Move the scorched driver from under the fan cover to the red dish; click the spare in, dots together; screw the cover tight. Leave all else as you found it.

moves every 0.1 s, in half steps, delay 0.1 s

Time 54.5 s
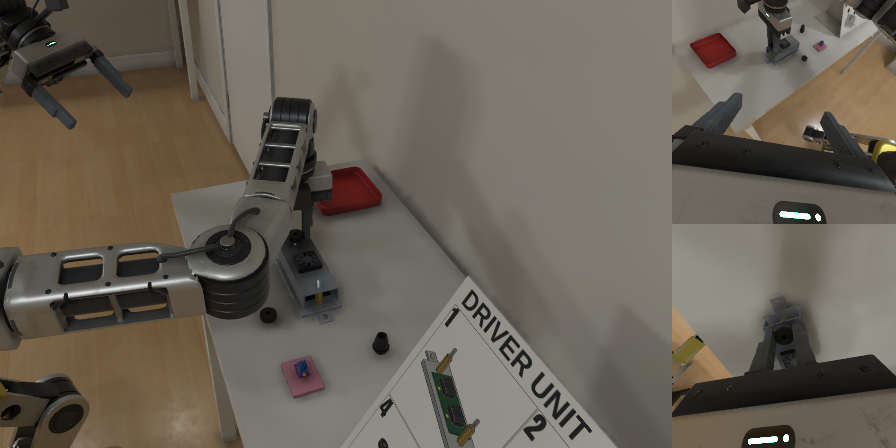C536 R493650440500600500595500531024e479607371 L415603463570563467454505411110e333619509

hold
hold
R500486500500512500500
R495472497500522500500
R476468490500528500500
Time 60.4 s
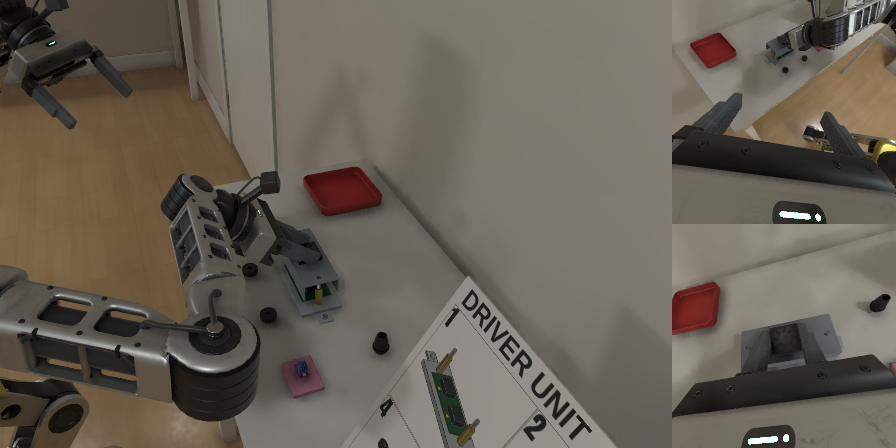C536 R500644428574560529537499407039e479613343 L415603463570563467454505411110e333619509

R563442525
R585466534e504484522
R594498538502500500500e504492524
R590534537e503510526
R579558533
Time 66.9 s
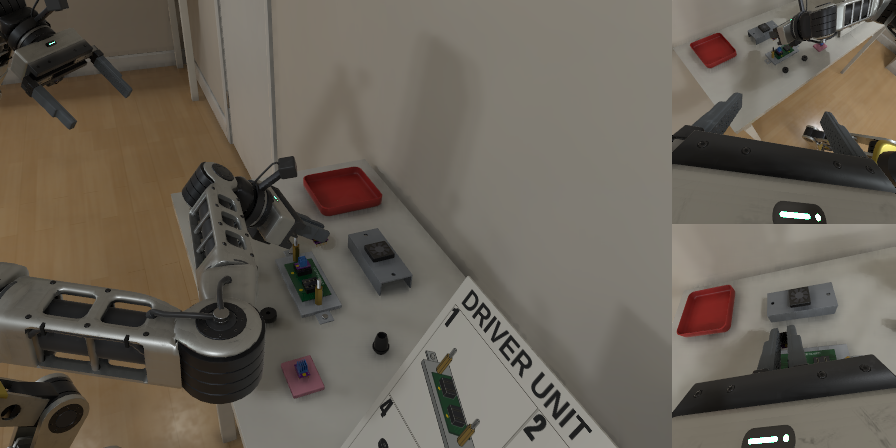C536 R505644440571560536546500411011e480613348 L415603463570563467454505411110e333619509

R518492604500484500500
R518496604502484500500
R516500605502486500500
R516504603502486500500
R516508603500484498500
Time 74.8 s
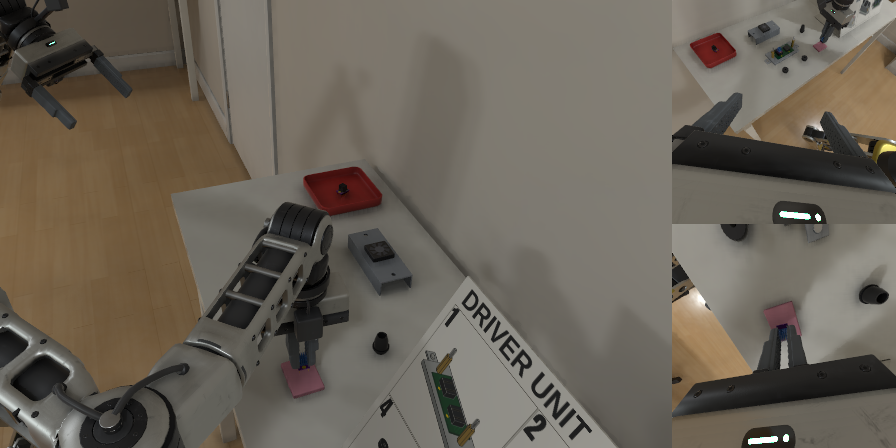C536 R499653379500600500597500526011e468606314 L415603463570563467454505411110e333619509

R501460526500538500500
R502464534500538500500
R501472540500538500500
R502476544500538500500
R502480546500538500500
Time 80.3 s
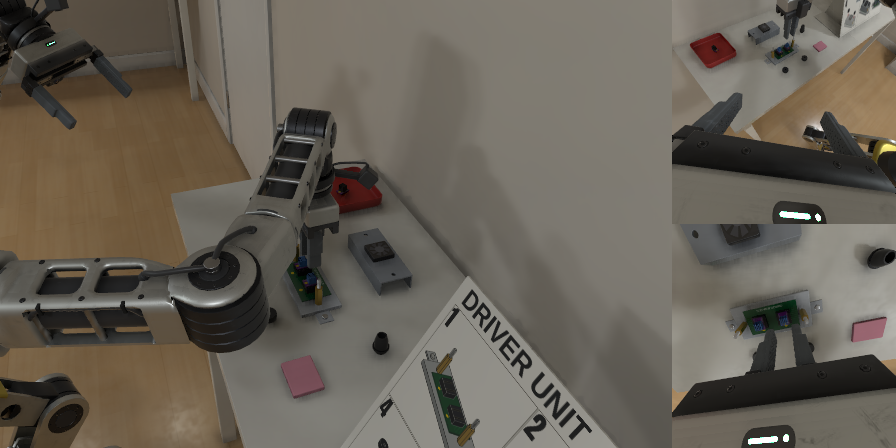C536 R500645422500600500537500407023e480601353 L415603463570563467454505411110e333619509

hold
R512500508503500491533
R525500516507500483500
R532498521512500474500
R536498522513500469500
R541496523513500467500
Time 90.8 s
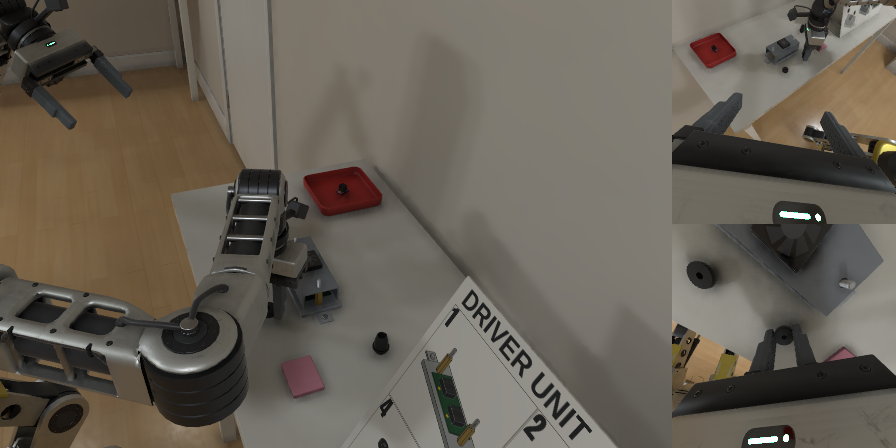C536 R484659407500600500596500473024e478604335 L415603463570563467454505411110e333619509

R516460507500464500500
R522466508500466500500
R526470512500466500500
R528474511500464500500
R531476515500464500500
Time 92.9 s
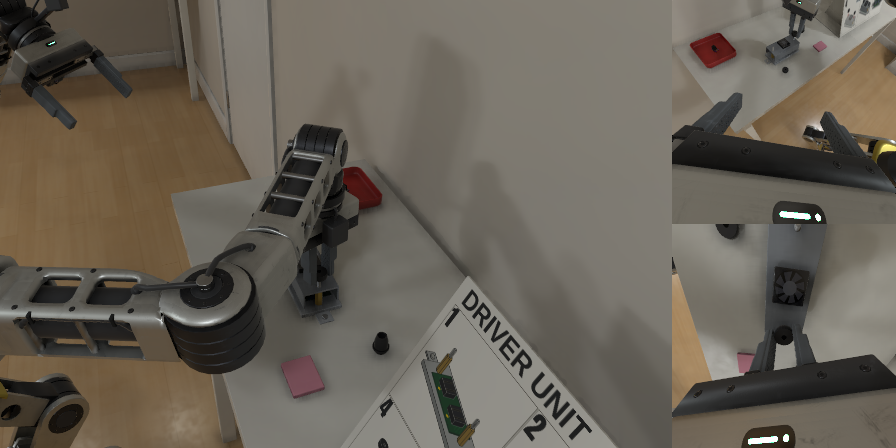C536 R503648414500600500573500569024e480601347 L415603463570563467454505411110e333618509

R500514500500464500500
R500512500500466500500
R500510500500476500500
R500506500500512500500
R500504500500554500500
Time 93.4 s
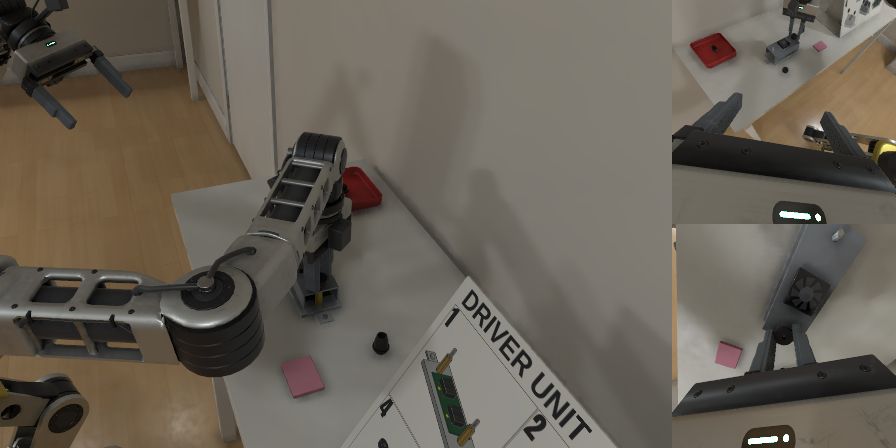C536 R503651414500600500548500588024e480602346 L415603463570563467454505411110e333618509

R500504500500586500500
R500504500500606500500
R500504500500614500500e500498500
R500504500500616500500
R500504500500616500500
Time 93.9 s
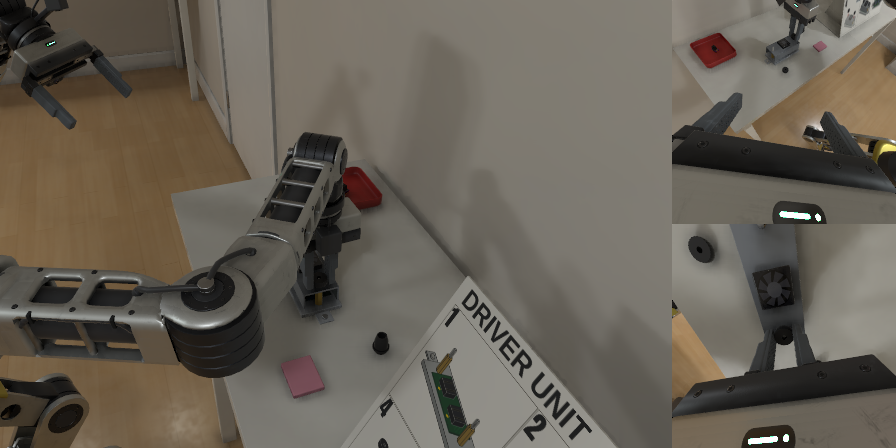C536 R503651414500600500595500531024e480602346 L415603463570563467454505411110e332618509

R500504500500616500500
R500504500500614500500e500496500
R500504500500614500500 Le506504499
R500504500500616500500
R500504500500616500500
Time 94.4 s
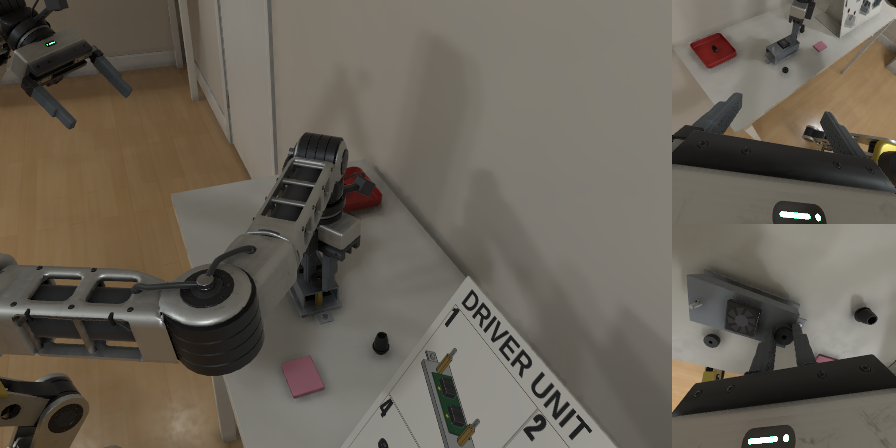C536 R503651414500600500575500434024e480601346 L415603463570563467454505411110e333619509

R500504500500616500500e500496500
R498504500500616500500
R498504500500616500500
R498504500500616500500
R498504500500616500500
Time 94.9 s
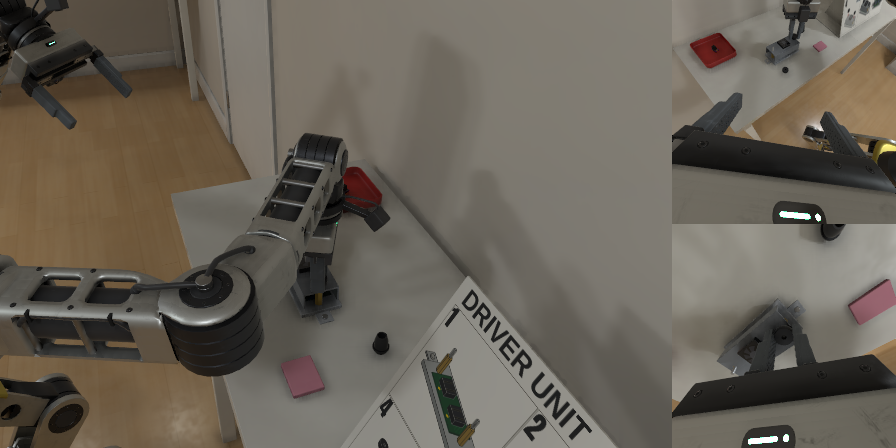C536 R503651414500600500480500402024e480601346 L415603463570563467454505411110e333619509

R498504500500614500500e501494504
R498504500500614500500
R500504500500612500500
R500504500500598500500
R500504500500578500500
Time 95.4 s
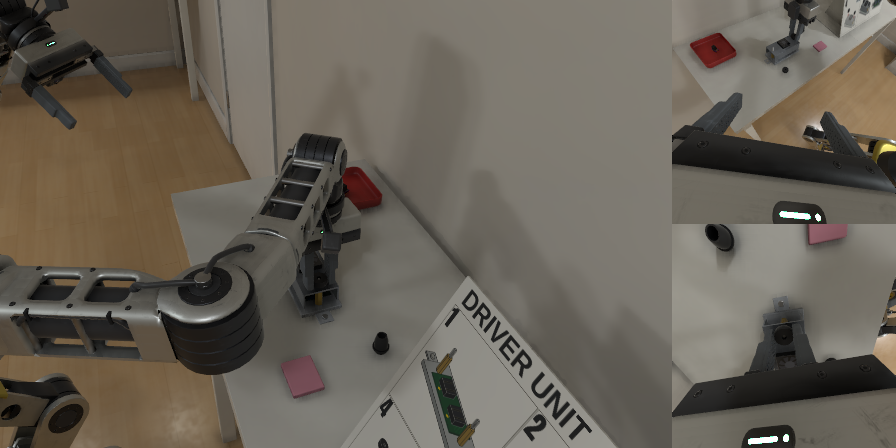C536 R503651414500600500406500467024e480600346 L415603463570563467454505411110e333619509

R500504500500548500500
hold
hold
hold
R500504500500478500511
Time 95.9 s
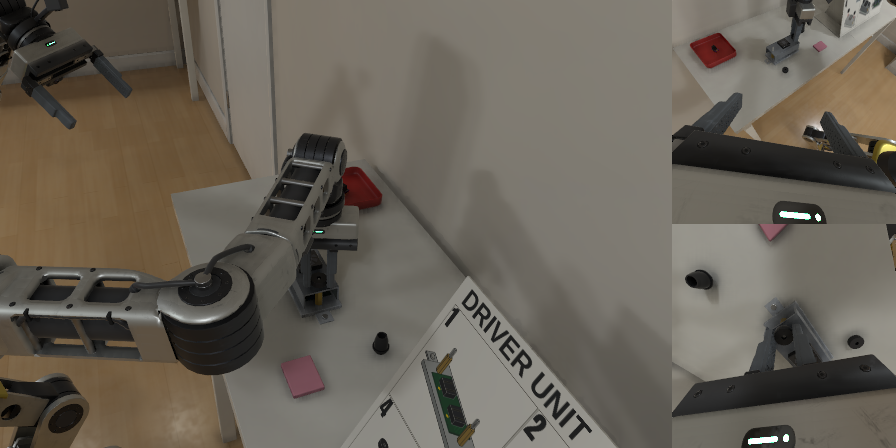C536 R503651414500600500400500503024e480600346 L415603463570563467454505411110e333619509

R500502500500452500500
R500502500500422500500
R500500500500400500500e500496502
R500500500500390500500
R500498502500388500500
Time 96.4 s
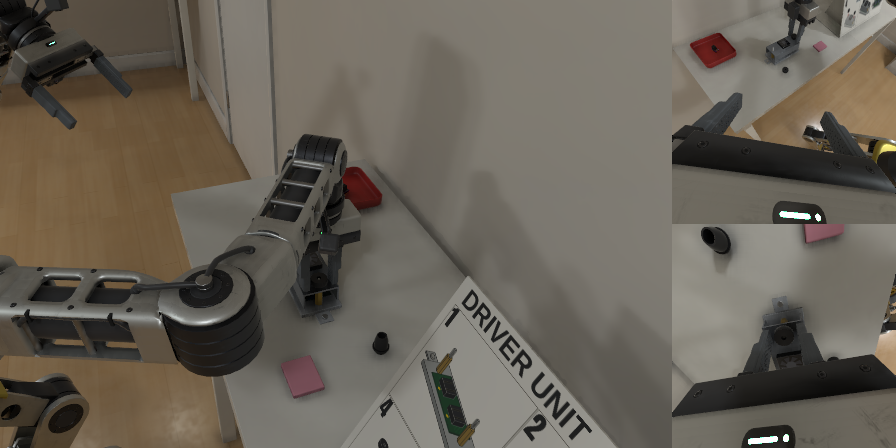C536 R503651414500600500412500452035e480600346 L415603463570563467454505411110e333619509

R500498500500388500500
R500498500500386500500
R500500500500386500500
R500500500500388500500e500498502
R500500500500388500500
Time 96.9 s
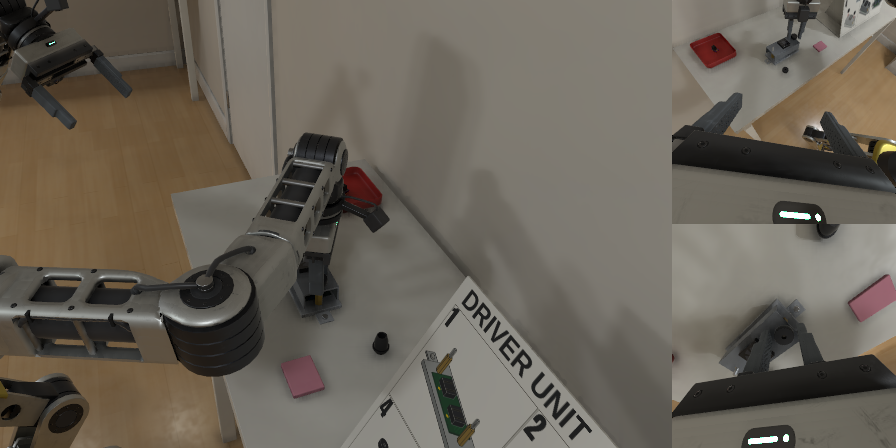C536 R503651414500600500497500400035e480601346 L415603463570563467454505411110e333619509

R500500500500386500500
R500502500500386500500
R500500500500386500500
R500498500502388500500e500496498
R500500500500388500500
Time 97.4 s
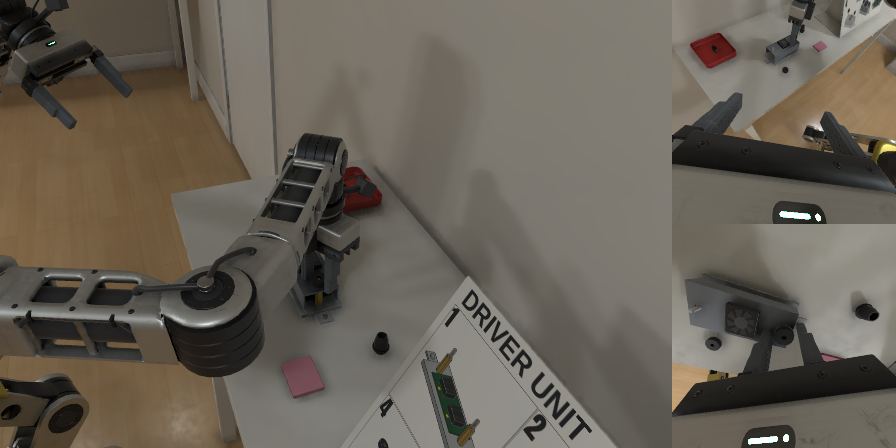C536 R503651414500600500585500447035e480602346 L415603463570563467454505411110e333619509

R500500500500386500500
R500502500500386500500
R500500500500388500500
R500500500500388500500
R500500500500386500500
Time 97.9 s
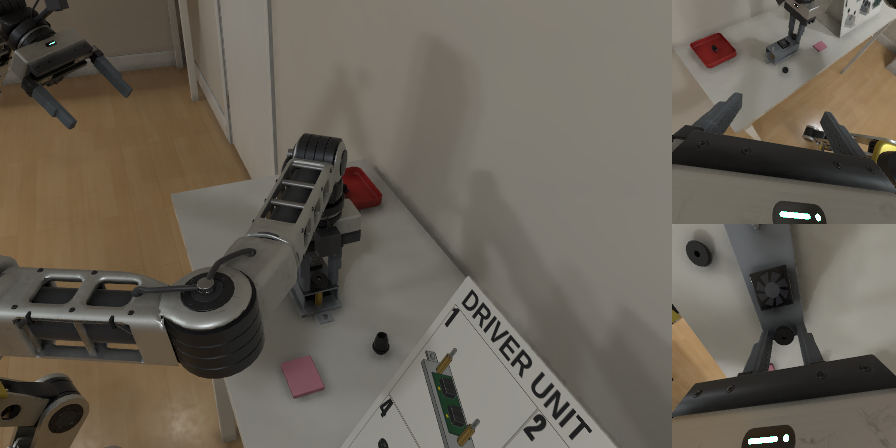C536 R503651414500600500589500546035e480602346 L415603463570563467454505411110e333619509

R500500500500386500500e500496502
R500500500500388500500
R500500500500388500500
R500500500500386500500
R500500500500386500500
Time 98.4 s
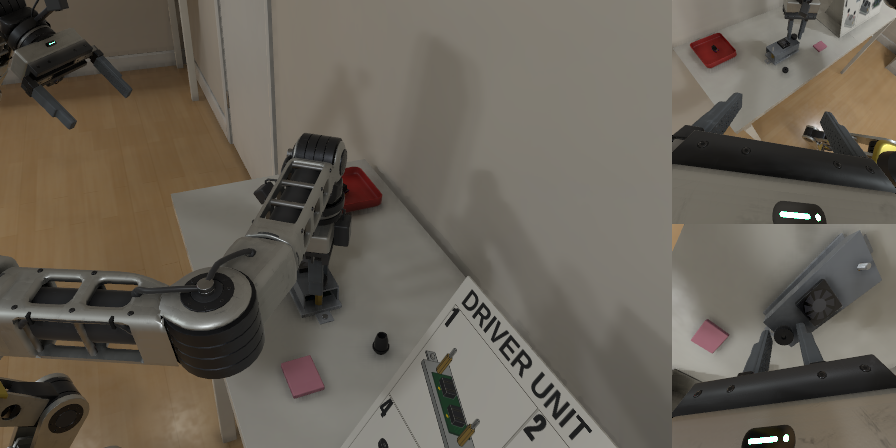C536 R503651414500600500505500600035e480602346 L415603463570563467454505411110e333619509

R500500500498386500500
R500500500498392500500e501498504
R500500500500412500500
R500500500500436500500
R500500500500464500500
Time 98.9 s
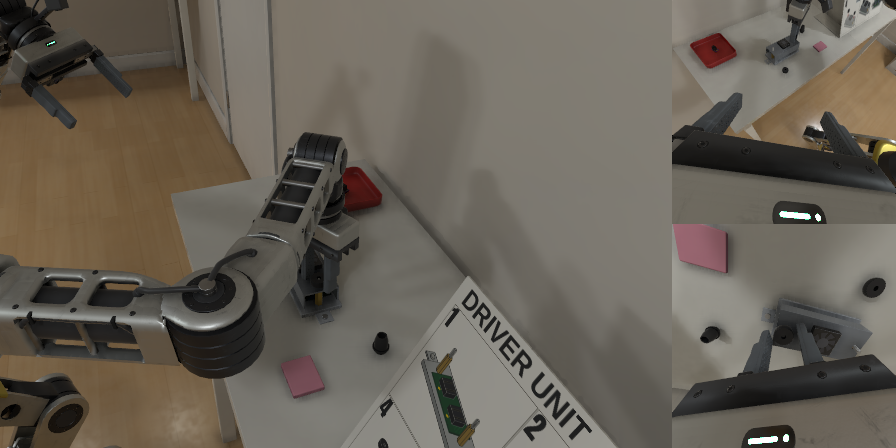C536 R503651414500600500420500560035e480602346 L415603463570563467454505411110e333619509

hold
hold
hold
R500502500500524500465
R500502500500550500500
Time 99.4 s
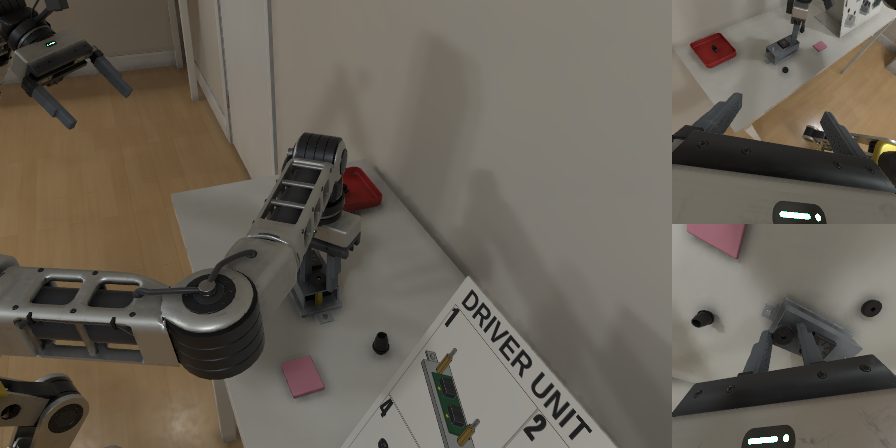C536 R503651414500600500412500547035e480602346 L415603463570563467454505411110e333619509

R498502500500578500500
R500502500500600500500e500496502
R500502500500610500500
R498502500500612500500
R498502500500614500500
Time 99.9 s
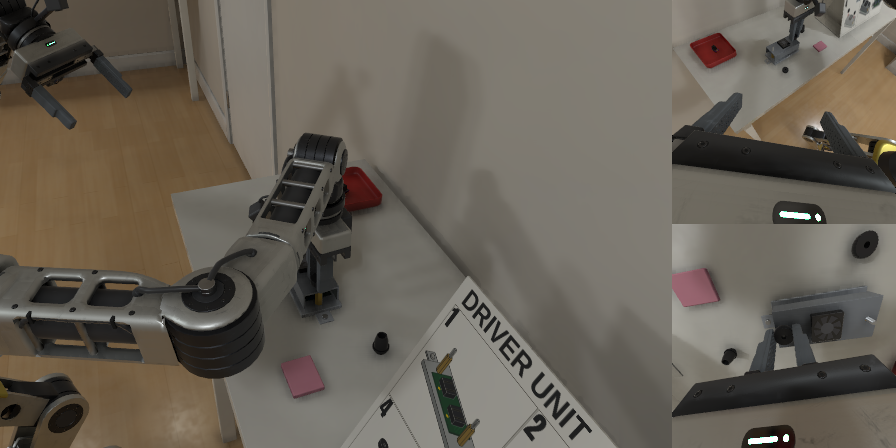C536 R503651414500600500466500594024e480602346 L415603463570563467454505411110e333619509

R498504500500614500500e500498500
R498504500500612500500
R498504500500612500500
R498504500500614500500
R498504500500614500500e500498500
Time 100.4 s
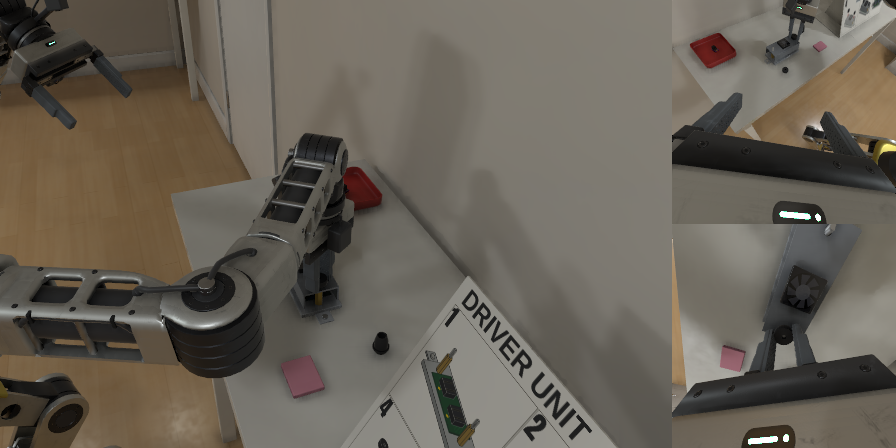C536 R503651414500600500564500577024e480602346 L415603463570563467454505411110e333619509

R498502500500612500500
R500502500500612500500
R500502502500614498500
R500502502500614498500e500496502
R500502502500614498500
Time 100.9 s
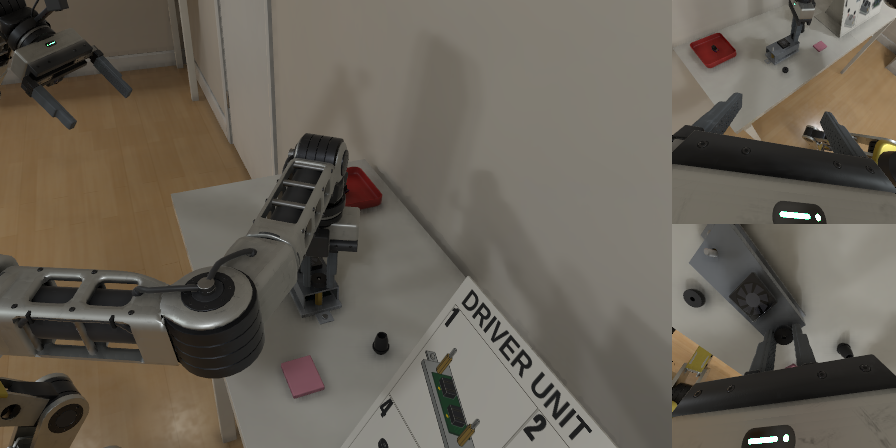C536 R503651414500600500599500483024e480602346 L415603463570563467454505411110e333619509

R500502500500614500500
R500502500500612500500
R500502500500612498500e500496502
R500502500500614500500
R500502500500614500500
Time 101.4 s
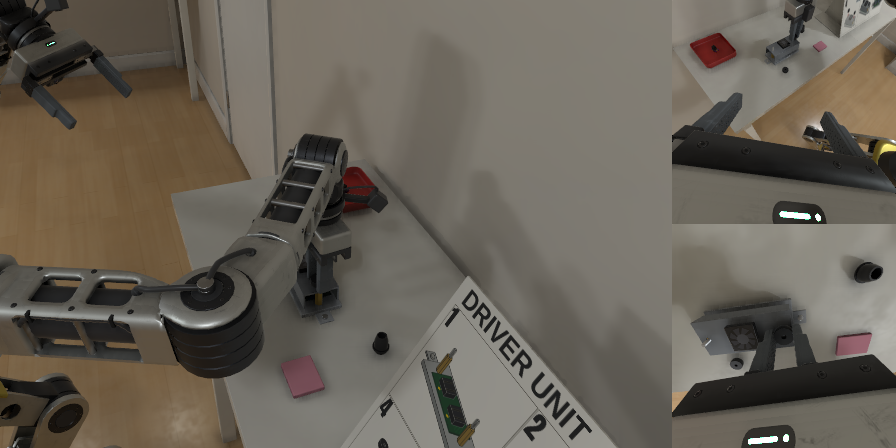C536 R503651414500600500535500406024e480601346 L415603463570563467454505411110e333619509

R500502500500614500500
R500502500500614500500e501496504
R500502500500614500500
R500502500500612500500
R500502500500612500500
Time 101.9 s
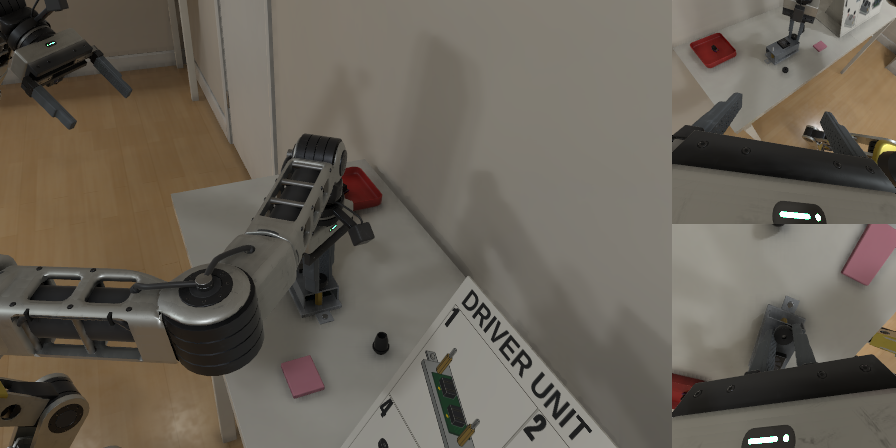C536 R503651414500600500436500423024e480601346 L415603463570563467454505411110e333619509

R500502500500610500500e501496504
R500502500500590500500
R500502500500564500500
R500502500500534500500
R500502500500512500500
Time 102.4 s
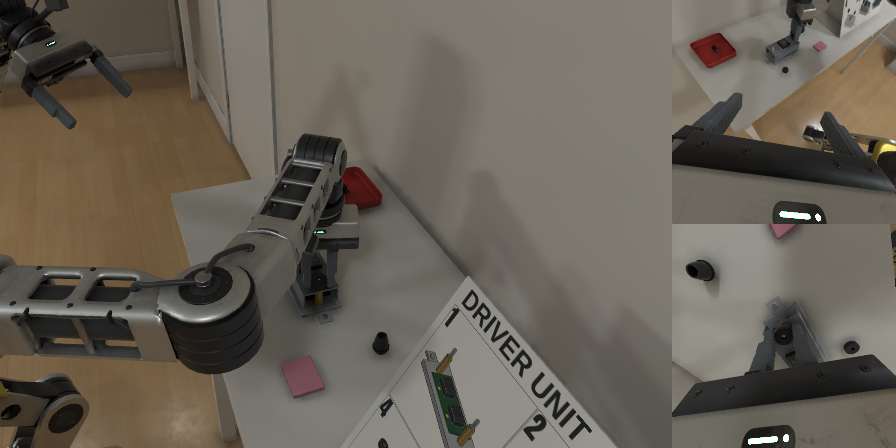C536 R503651414500600500400500498024e480600346 L415603463570563467454505411110e333619509

hold
hold
R500502500500476500511
R500502500500450500500
R500502500500420500500
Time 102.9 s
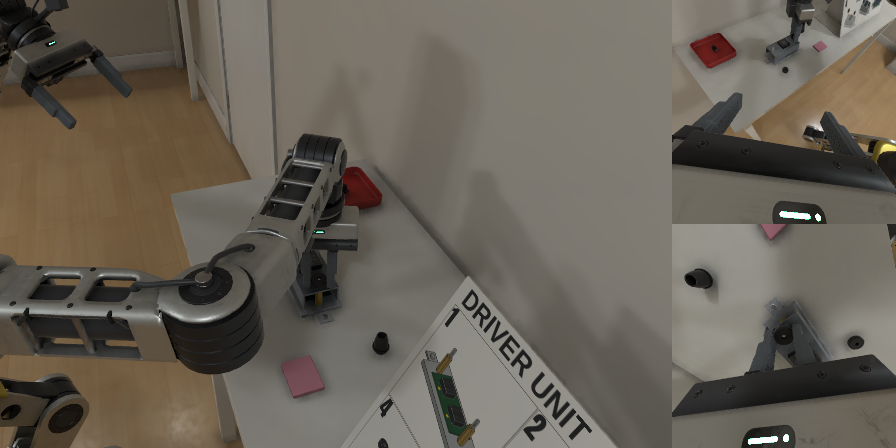C536 R503651414500600500400500498026e480600346 L415603463570563467454505411110e333619509

R500498500500398500500
R500498500500388500500e500496502
R500498500500388500500
R500498500500388500500
R500500500500386500500
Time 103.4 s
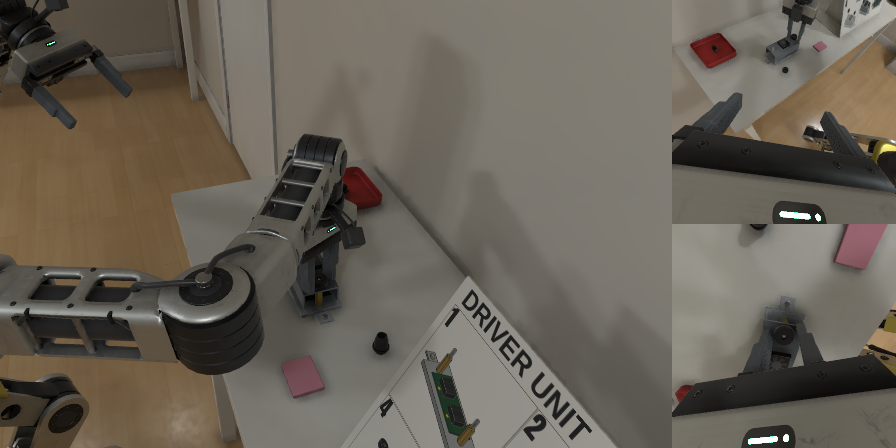C536 R503651414500600500439500421035e480600346 L415603463570563467454505411110e333619509

R500500500500386500500
R500500500500386500500
R500500500500388500500e500498502
R500500500500388500500
R500500500500386500500
